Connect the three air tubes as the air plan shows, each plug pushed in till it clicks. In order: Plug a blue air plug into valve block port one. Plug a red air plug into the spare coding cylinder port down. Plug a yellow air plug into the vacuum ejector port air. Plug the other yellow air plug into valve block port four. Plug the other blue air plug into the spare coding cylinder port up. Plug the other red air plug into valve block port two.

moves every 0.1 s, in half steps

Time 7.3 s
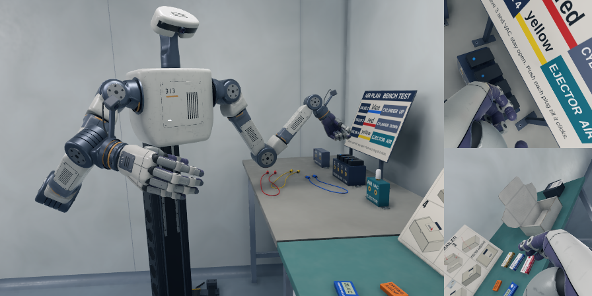C510 R481541407590531531532503405096t515488623i521606624m504606625r487607622l472604602e380569467 L640558594557551436470440426016t517475606i517431607m506456575r490460566l479461559e543576598

L513510557502462519500
L509508556504462517500
L504508554504460517500
L500506551504462519500
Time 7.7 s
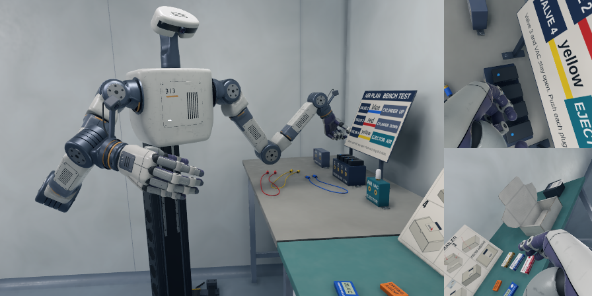C510 R481541407590531531532503405096t515488623i521606624m504606625r487607622l472604602e380569467 L641561606565560454499440420016t517475606i517431607m506456575r490460566l479461559e548573599

L497508549502462519500
L495506548502462519500
L491508545504462519500
L487508544504462519500
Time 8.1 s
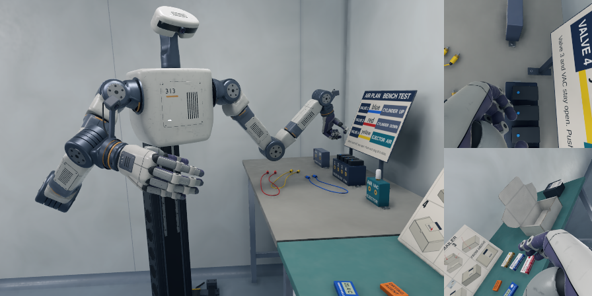C510 R481541407590531531532503405096t515488623i521606624m504606625r487607622l472604602e380569467 L640562616566569472527443423016t517475606i517431607m506456575r490460566l479461559e553569600

L484510541504462517500e525490473
L483510539502464517500e538492419
L480516532502464517500e541488397
L477520527502462519500e538482410
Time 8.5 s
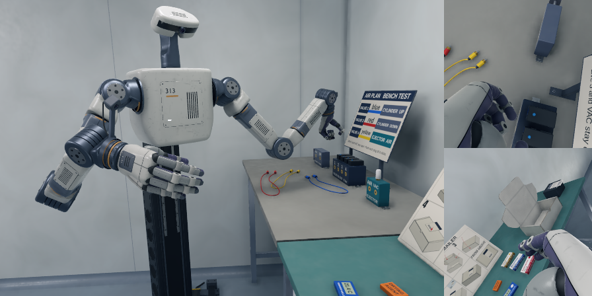C510 R481541407590531531532503405096t515488623i521606624m504606625r487607622l472604602e380569467 L636565624563577490552448432016t517475606i517431607m506456575r490460566l479461559e559567588

L476522525504462519500e529482437
L474524525504462519500e524482450
L472528524504462519500e521480454
L473534520504462519500e519480455
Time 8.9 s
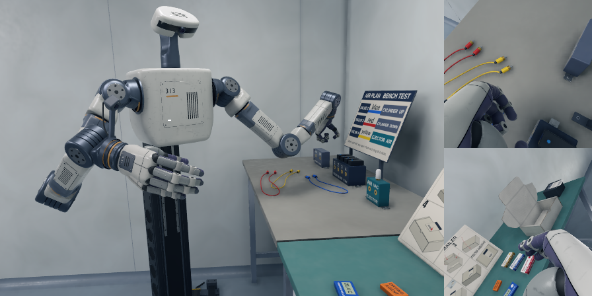C510 R481541407590531531532503405096t515488623i521606624m504606625r487607622l472604602e380569467 L630570630552585506574458448016t517475606i517431607m506456575r490460566l479461559e565563577

L472542514504462519500e517480453
L471548510504462519500e515478452
L470554507504462519500e514476456
L468562505502462519500e516476461
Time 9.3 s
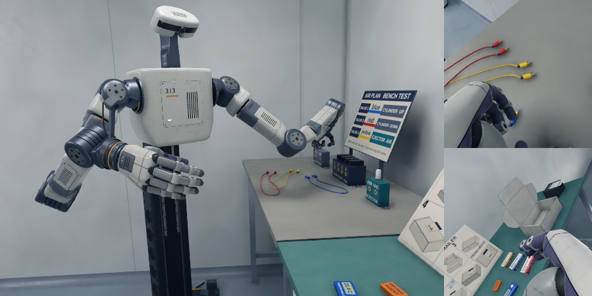C510 R481541407590531531532503405096t515488623i521606624m504606625r487607622l472604602e380569467 L625579632539590518589468467016t517475606i517431607m506456575r490460566l479461559e568559568

L469574499502462519500e514476466
L472584495504462519500e515474473
L473592494504462519500e519470482
L473594492502464517500e517478498
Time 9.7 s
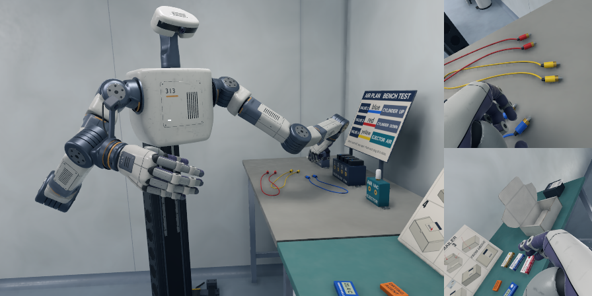C510 R481542407590531531532503405096t515488623i521606624m504606625r487607622l472604602e380569467 L617598632519594529598482494016t517475606i517431607m506456575r490460566l479461559e571554563

L478580491503470513500e509492514
L483560494502478511500
L490532498501488506500
hold
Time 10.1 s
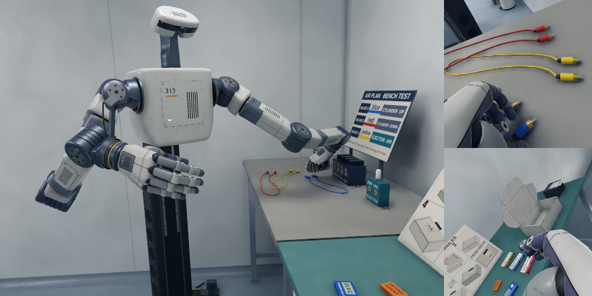C510 R481541407590531531532503405096t515488623i521606624m504606625r487607622l472604602e380569467 L614609631509594532599489507016t517475606i517431607m506456575r490460566l479461559e572553566

hold
hold
L500500500
L500510502
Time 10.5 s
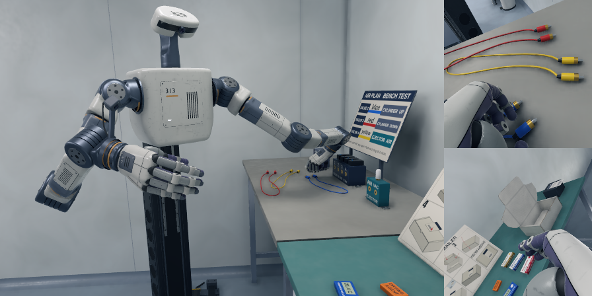C510 R481542407590531531532503405096t515488623i521606624m504606625r487607622l472604602e380569467 L614609631509595531599489507016t517475606i517431607m506456575r490460566l479461559e572553566

L497520503
L499524504
L503522503
L510518500
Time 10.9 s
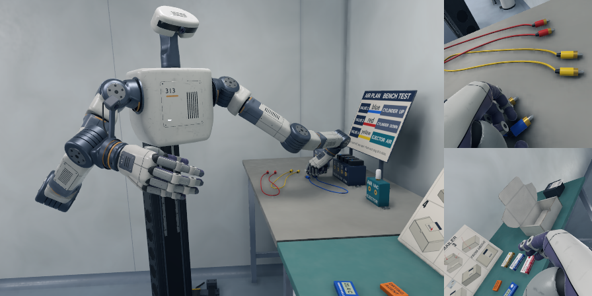C510 R481542407590531531532503405096t515488623i521606624m504606625r487607622l472604602e380569467 L614613632509595531599489507016t517475606i517431607m506456575r490460566l479461559e572554567

L512512501
L510510500
L506510501
L502508500
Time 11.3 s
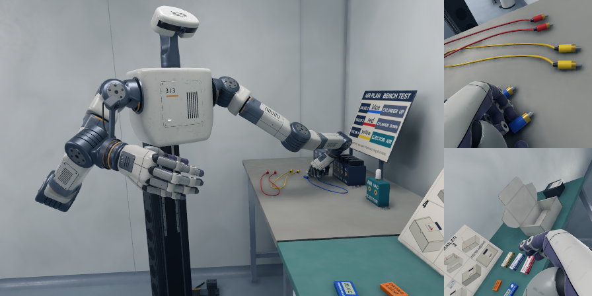C510 R481541407590531531532503405096t515488623i521606624m504606625r487607622l472604602e380569467 L616615632509595531599489507016t517475606i517431607m506456575r490460566l479461559e573553570

hold
hold
hold
L496502499501500504500t501495500i501504500
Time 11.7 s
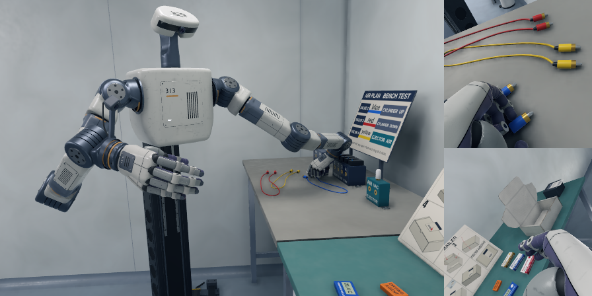C510 R481542407590531531532503405096t515488623i521606624m504606625r487607622l472604602e380569467 L616615632509595531599489507016t517475606i517431607m506456575r490460566l479461559e573553570

L492506498500502510500
L490506500499502512500i500505500
L492504500500502510500i500505500
L494502499t500499500i500504501
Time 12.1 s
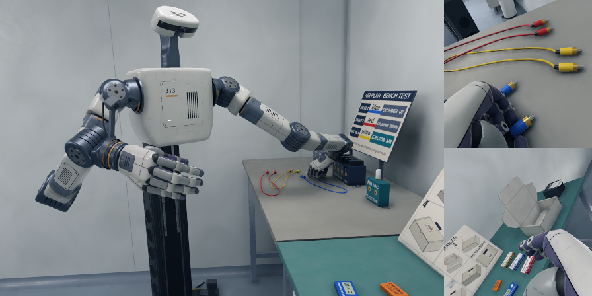C510 R481541407590531531532503405096t515488623i521606624m504606625r487607622l472604602e380569467 L614616632502595531600496506008t518470607i518437607m506456575r490460566l479461559e573553572

L496502499t500499500i501504501
L498502500500500502500t500498500i501505500
Lt500497500i501505500
Lt500496500i500505500
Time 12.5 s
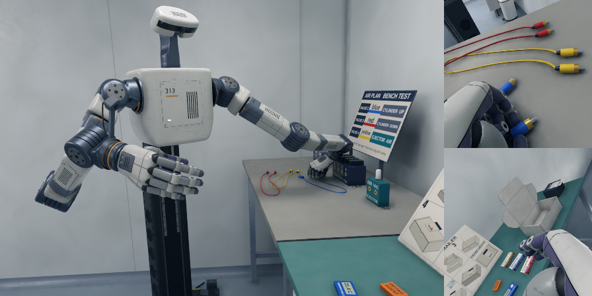C510 R481542407590531531532503405096t515488623i521606624m504606625r487607622l472604602e380569467 L613616631501595531600497506004t518468607i519442608m506456575r490460566l479461559e573553573

Lt500499499i500501499m500500499
Lt500495497i500504497m500500497r500499498l500499498
Lt501492495i501508495r500500497l500500497
L500494500500502500500t501487493i502512493m500500497r500500497
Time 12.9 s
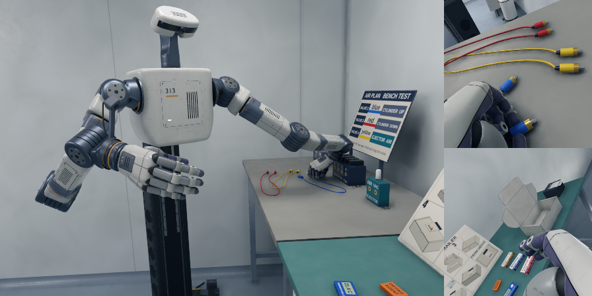C510 R481542407590531531532503405096t515488623i521606624m504606625r487607622l472604602e380569467 L613616631501595531600497506002t517466605i518442607m506456572r490460564l479461557e573553573

L500486500500506498500t502487493i503513493m500500497r500500497l501500498
L500482500500516498500t502486493i503514492m500500497r500500497l501499498
L498480500502524500500m500500497r500500497l501499498
L499480498502532500500m500500497r500500497l500500498
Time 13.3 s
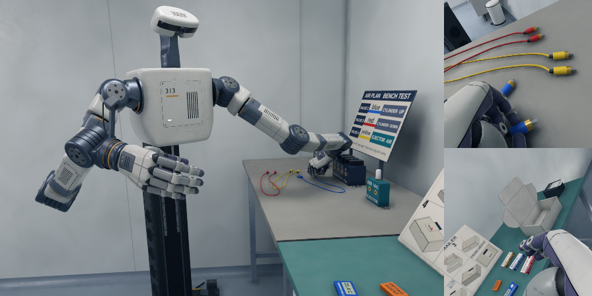C510 R481542407590531531532503405096t515488623i521606624m504606625r487607622l472604602e380569467 L613613631505595531600497493001t517465605i519443607m506456568r490460560l479460555e571555568

L500482500502538500500m500500497l500500498
L500482500502540500500m500500497r500499497l500500498
L500482500502540500500
L500482500502540500500m500500497l500499498
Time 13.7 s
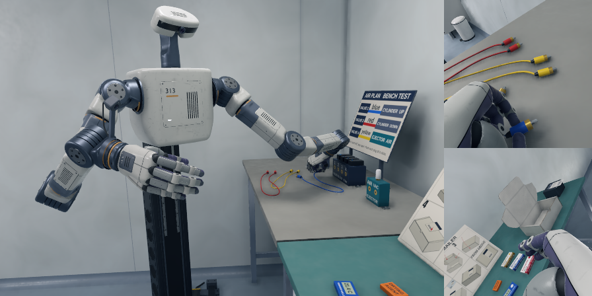C510 R481541407590531531532503405096t515488623i521606624m504606625r487607622l472604602e380569467 L614609631514595529594497466001t517465605i519443607m506456565r491459557l479460552e565561560

L501482502502540500500e471522468
L504482501502540500500m500499498r499499499
L504482501502540500500
L504482501501540502500
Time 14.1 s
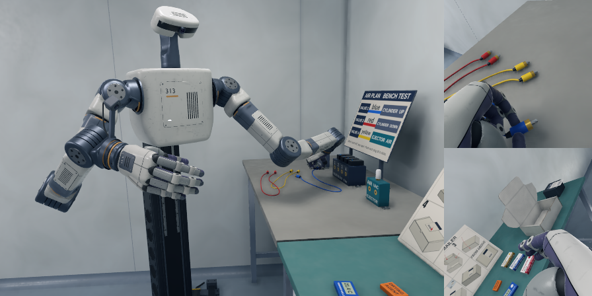C510 R481542407590531531532503405096t515488623i521606624m504606625r487607622l472604602e380569467 L614606631521595525581497441001t517465605i519443607m506455563r490458556l479459551e559565555

L508482502501540502500r500498499l500499500
L510486502502540500500
L512488501502540500500
L514492501502540500500
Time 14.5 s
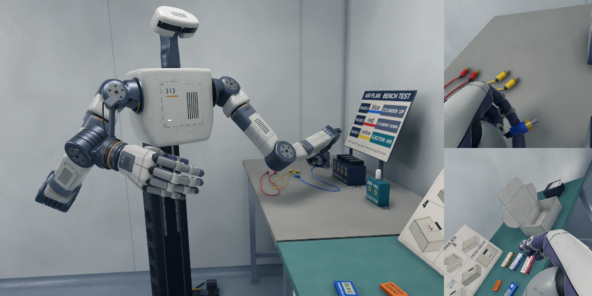C510 R481541407590531531532503405096t515488623i521606624m504606625r487607622l472604602e380569467 L617603631526595519562499421001t517465605i519443607m506455563r490457556l478458551e554569553

L518496502502540500500
L518500502502540500500
L518502502501538502500
L516504502500540502500
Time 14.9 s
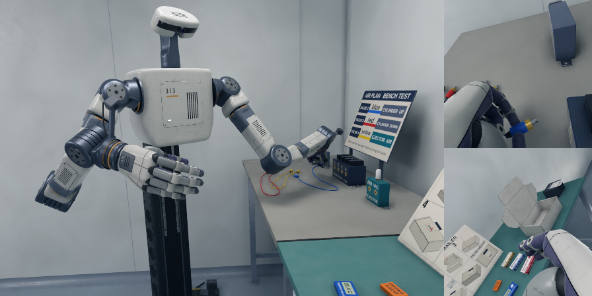C510 R481541407590531531532503405096t515488623i521606624m504606625r487607622l472604602e380569467 L621603632529595512538500407001t517465605i519443607m506455563r490457556l478458551e550572554

L516508502500540500500
L516508502500540500500
L516508504500540500500
L516508504500534502500
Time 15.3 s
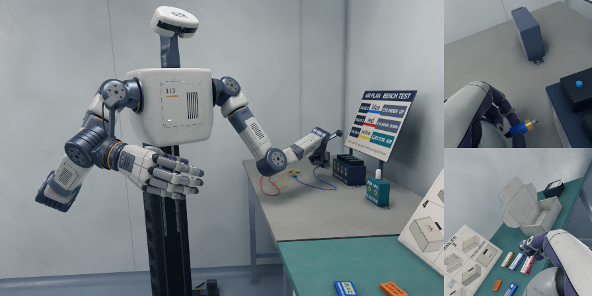C510 R481542407590531531532503405096t515488623i521606624m504606625r487607622l472604602e380569467 L624604632531595503511500401001t517465605i519443607m506455563r490457556l478458551e546576556

L516510502500526502500
L512506501500516500500
hold
hold
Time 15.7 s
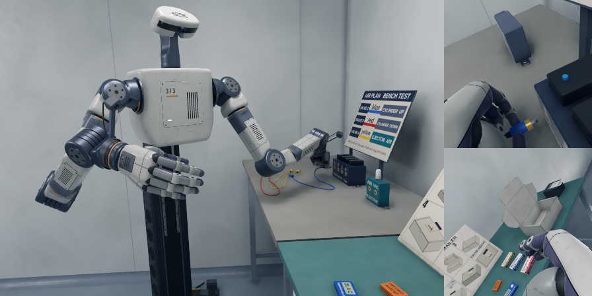C510 R481541407590531531532503405096t515488623i521606624m504606625r487607622l472604602e380569467 L626605632531595500501500400001t517465605i519443607m506455563r490457556l478458551e544577559

hold
L500500500
L504502499500502500500
L511504498500504498500
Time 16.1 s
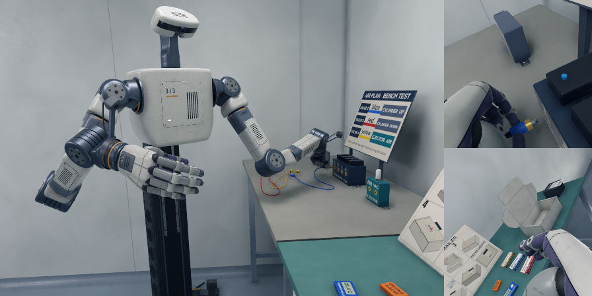C510 R481542407590531531532503405096t515488623i521606624m504606625r487607622l472604602e380569467 L626606632531595500500500400001t517465605i519443607m506455563r490457556l478458551e544577559

L517502498
L517502498
L516500500
L512500501
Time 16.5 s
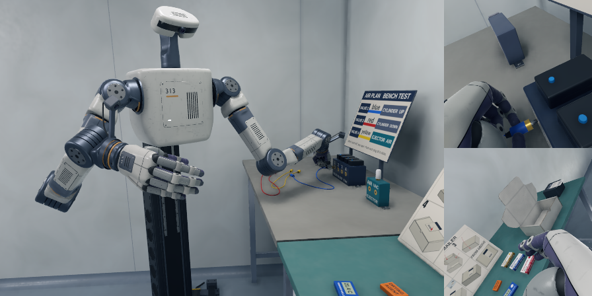C510 R481542407590531531532503405096t515488623i521606624m504606625r487607622l472604602e380569467 L629606632532595500499500400001t517465605i519443607m506455563r490457556l478458551e546576560

L508500500
hold
L504500499
hold
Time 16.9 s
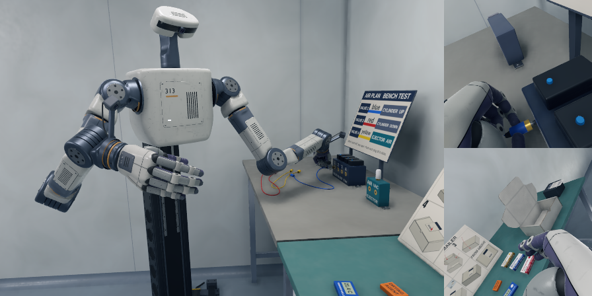C510 R480541407590531531532503405096t515488623i521606624m504606625r487607622l472604602e380569467 L630606631532595500500500400001t517465605i519443607m506455563r490457556l478458551e546576560

hold
L509500498
L513500499t504482491i504519488
L519500498t504481490i504520486
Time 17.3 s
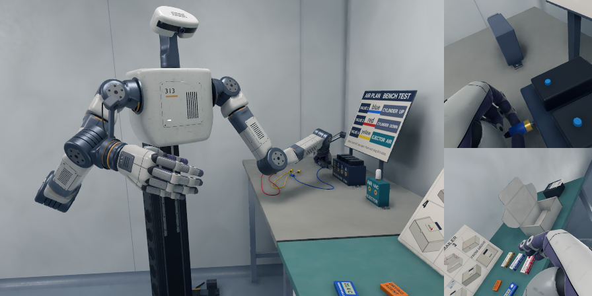C510 R480541407590531531532503405096t515488623i521606624m504606625r487607622l472604602e380569467 L630606632532595500500500400001t516465605i519443607m506455563r490457556l478458551e547576560

L521500497t505480490i505520486
L524500493
L526500494
L524502493500502500500
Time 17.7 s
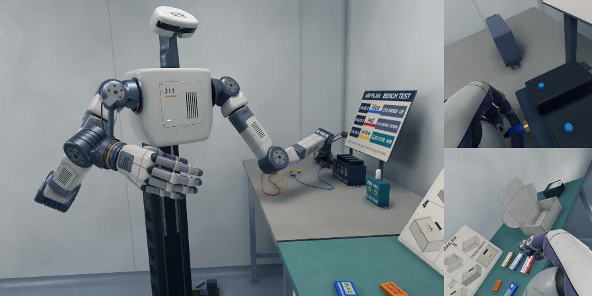C510 R480541407590531531532503405096t515488623i521606624m504606625r487607622l472604602e380569467 L632606632531595500500500400000t515464605i518443607m506455563r490457556l478458551e549575561

Lt505480488i505520487
L509502498
L498502501
L498502501
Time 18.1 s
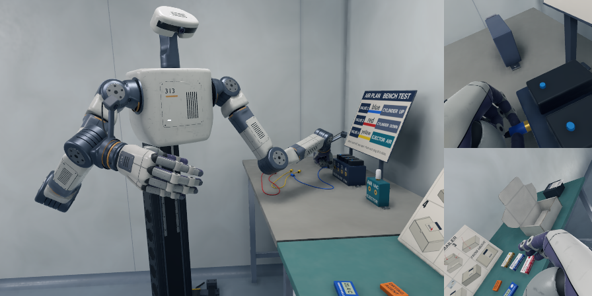C510 R480541407590531531532503405096t515488623i521606624m504606625r487607622l472604602e380569467 L632606632532595500499500400001t516465605i518443608m506455563r490457556l478458551e548575561

hold
hold
hold
hold
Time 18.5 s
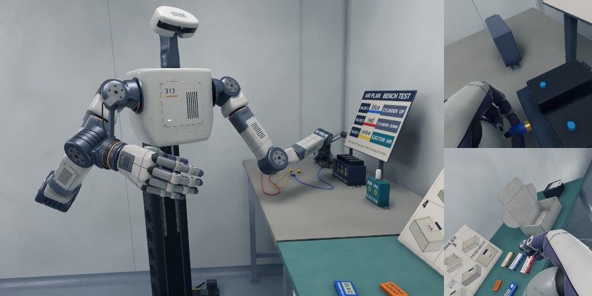C510 R480541407590531531532503405096t515488623i521606624m504606625r487607622l472604602e380569467 L632606632532595500499500400001t516465605i518443608m506455563r490457556l478458551e548575561

hold
Lt503482490i504518489
L502500500t501492496i501508496
Lt500501500i500499500
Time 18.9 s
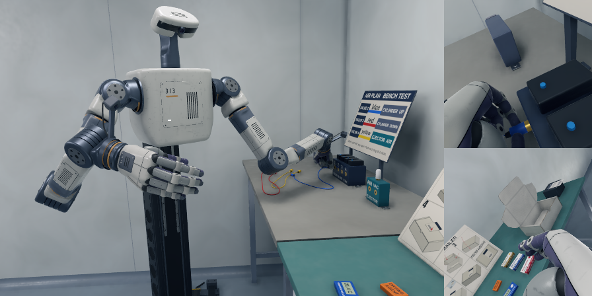C510 R481542407590531531532503405096t515488623i521606624m504606625r487607622l472604602e380569467 L632606632532595500499500400001t516465606i518443608m506455563r490457556l478458551e548575561

Lt500503501i500498500
Lt500505501i499496500
Lt500509499i499489499m500501504r500502504l501502502
Lt501510500i499489499m500501506r500501503l500501503
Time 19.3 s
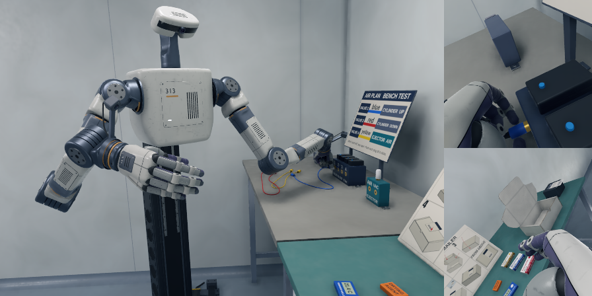C510 R481542407590531531532503405096t515488623i521606624m504606625r487607622l472604602e380569467 L632606632532595500499500400012t516472606i517435608m506456565r490458558l479459552e548575561

L500500500t501505500i499494499m500500507r500502507l501502506
Lt501501501i500499500m500500506r500500504l500500504
Lm500500506r500500504l500501502
L500496500t500499500r500500502l500500502
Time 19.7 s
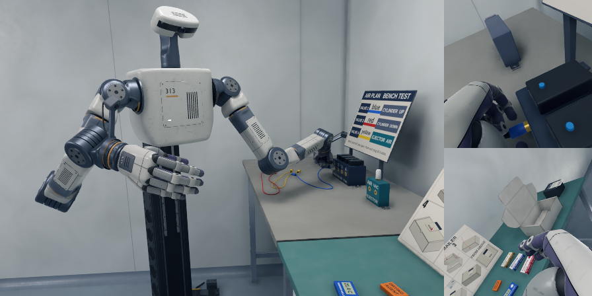C510 R481542407590531531532503405096t515488623i521606624m504606625r487607622l472604602e380569467 L632606632532595500499500400017t517475606i517431607m506456573r490458563l478460557e548575561

L496486499500498498500t500499500r500500502
L484472500503494497500
L464464506508486492500r500501501l500500501
L447462514511478488500r500501501
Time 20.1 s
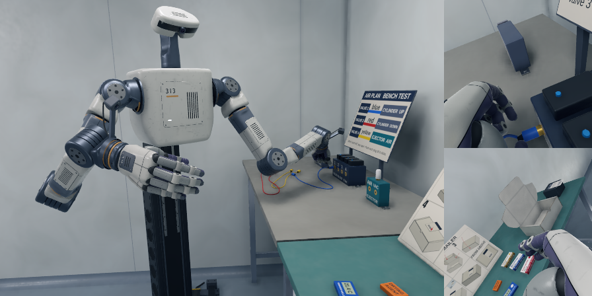C510 R481541407590531531532503405096t515488623i521606624m504606625r487607622l472604602e380569467 L627600633535593505506504400016t517475606i517431607m506456574r490459565l478460558e546576558

L436470520514472485500l500500501
L433478523514468485500r500501501
L430486527512466484500r500500501
L430490529510466484500l501501501
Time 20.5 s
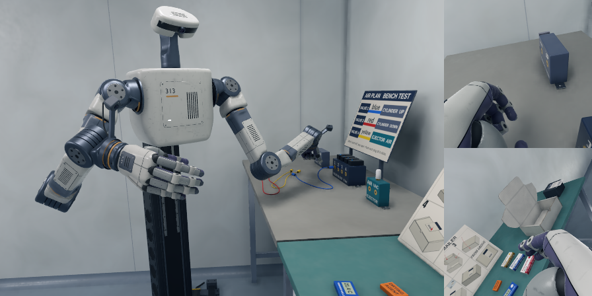C510 R481542407590531531532503405096t515488623i521606624m504606625r487607622l472604602e380569467 L614595638542588522528510405016t517474606i517431607m506456574r490460566l478460559e539578553

L430496529508466483500
L430498529508466485500e470508487
L430498529506464485500e476506490
L429502530503464486500
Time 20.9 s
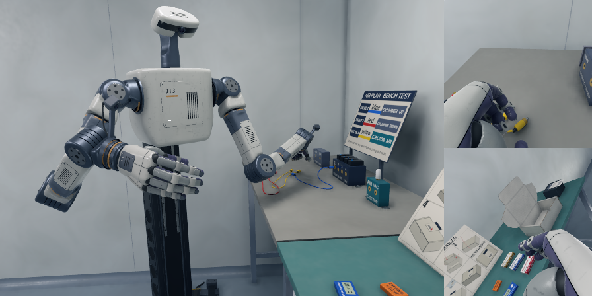C510 R481541407590531531532503405096t515488623i521606624m504606625r487607622l472604602e380569467 L600594644545582536551510415016t517474606i517431607m506456574r490460566l479461560e533580550

L431504531501464486500
L431506531499462487500
L433506531496462489500
L433508531496462491500
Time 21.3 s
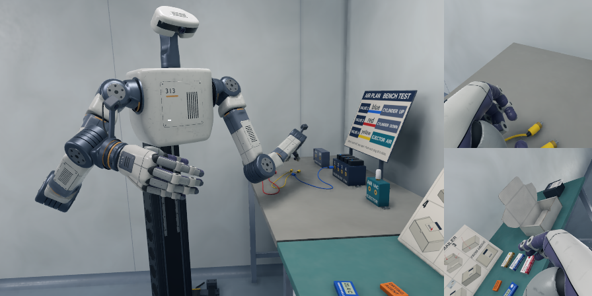C510 R481542407590531531532503405096t515488623i521606624m504606625r487607622l472604602e380569467 L587595650542579545569504428016t517474606i517431607m506456574r490460566l479461560e532579548

L433508531494462492500
L433512531491462494500
L433514531491462496500
L435516532490464498500
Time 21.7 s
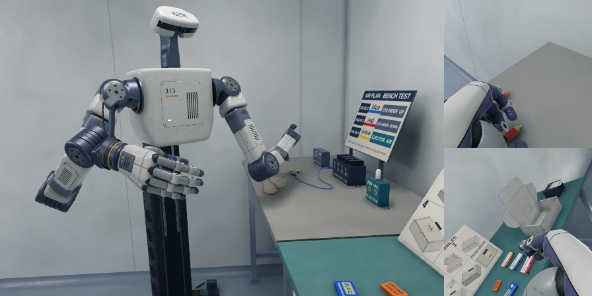C510 R481542407590531531532503405096t515488623i521606624m504606625r487607622l472604602e380569467 L572598657532579552587497451016t517474606i517431607m506456574r490460566l479461560e537578549

L437518532487464501500
L439522533485464503500
L441526531485464505500e531496544
L446532528486464505500
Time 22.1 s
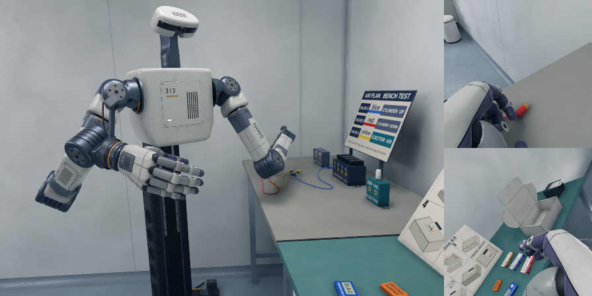C510 R481541407590531531532503405096t515488623i521606624m504606625r487607622l472604602e380569467 L559603664518585550597495475016t517474606i517431607m506456574r490460566l479461560e543577556

L455536526486464507500
L469538519486468509500
L483532510488474509500
L495520505492482508500
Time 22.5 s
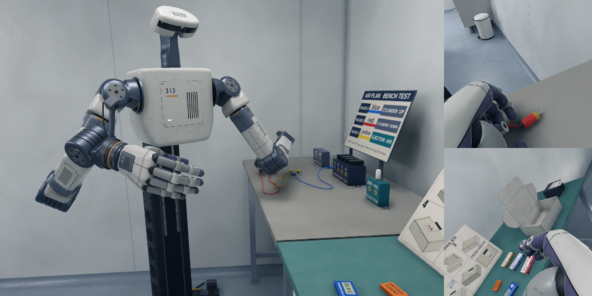C510 R481541407590531531532503405096t515488623i521606624m504606625r487607622l472604602e380569467 L553610667503589545600499495016t517474606i517431607m506456574r490460566l479461560e549576565

L500510502
hold
hold
hold
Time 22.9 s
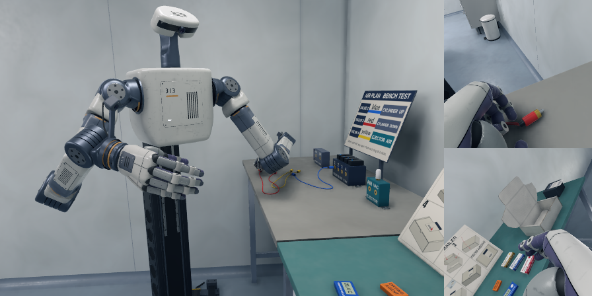C510 R481542407590531531532503405096t515488623i521606624m504606625r487607622l472604602e380569467 L553611667501590544600500497016t517474606i517431607m506456574r490460566l479461560e550575567

hold
hold
hold
L492500508500496500500
